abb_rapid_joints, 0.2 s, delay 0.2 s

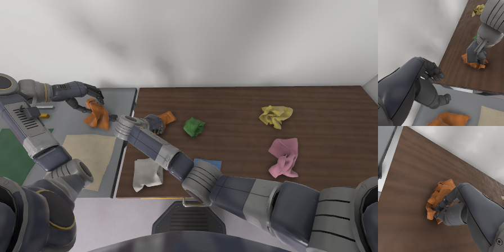R joints -55 48 0 40 -38 -81 82, 486 174 828, 1 -1 -100, 91 -41 1, 0, tips 15 40 125, 22 51 126, 8 51 125, -13 47 122, -28 49 109. L joints 45 43 -5 77 59 -109 -66, 495 372 1002, 15 -19 -97, -61 75 -25, 40, tips 15 -19 125, 21 -74 126, 4 -75 125, -12 -75 122, -28 -77 109. Torso joints 623. Base. Head 0 57. Camera 103 3 1471, 54 0 -84, 0 -100 0
T_ROB_R: MoveAbsJ [-55.1,47.5,0.4,40.2,-37.6,-81.3,82.4], vmax, fine, tool0;
T_ROB_R: g_MoveTo 0.0;
T_ROB_R: Set_thumb [15.4,40.0,125.2];
T_ROB_R: Set_index [22.1,50.9,125.9];
T_ROB_R: Set_middle [7.6,51.0,125.2];
T_ROB_R: Set_ring [-12.5,46.9,121.8];
T_ROB_R: Set_little [-27.8,49.2,109.2];
T_ROB_L: MoveAbsJ [45.2,42.7,-4.5,77.4,59.1,-109.2,-66.3], vmax, fine, tool0;
T_ROB_L: g_MoveTo 39.7;
T_ROB_L: Set_thumb [15.2,-19.5,124.8];
T_ROB_L: Set_index [20.6,-73.8,125.8];
T_ROB_L: Set_middle [3.8,-74.6,125.4];
T_ROB_L: Set_ring [-12.2,-75.3,121.9];
T_ROB_L: Set_little [-27.9,-77.1,109.3];
Set_torso [623.2];
Set_base [0.0,0.0,0.0];
Set_head [-0.1,57.4];

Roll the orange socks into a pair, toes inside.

T_ROB_R: MoveAbsJ [-55.0,47.3,0.2,43.5,-37.8,-83.5,80.9], vmax, fine, tool0;
T_ROB_R: Set_thumb [20.3,82.2,101.3];
T_ROB_R: Set_index [17.9,26.2,113.5];
T_ROB_R: Set_middle [5.3,39.6,119.0];
T_ROB_R: Set_little [-27.7,49.2,109.2];
T_ROB_L: g_MoveTo 39.3;
T_ROB_L: Set_thumb [15.3,-19.5,124.8];
T_ROB_L: Set_index [20.6,-74.0,125.9];
T_ROB_L: Set_middle [3.8,-74.5,125.1];
T_ROB_L: Set_ring [-12.2,-76.1,121.8];
T_ROB_L: Set_little [-27.8,-77.6,109.3];
Set_base [0.0,-0.1,0.0];
